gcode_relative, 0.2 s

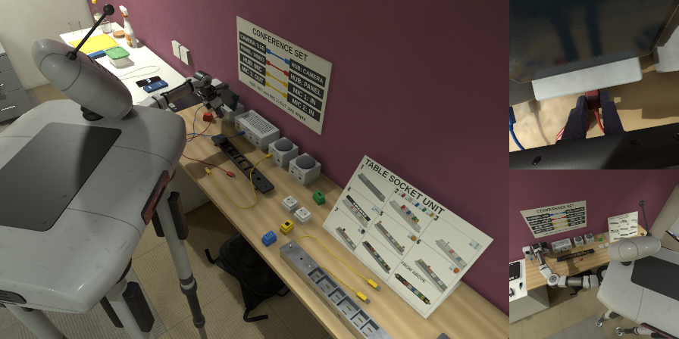R 931 -85 42, 24 -22 -95, -69 -73 0, 19. Base. Camera -460 -492 1007, 72 12 -68, 16 -99 0

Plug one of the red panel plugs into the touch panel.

G91 G1 X0.0 Y0.0 Z0.0 A0.0 B0.0 C0.0 S0.0
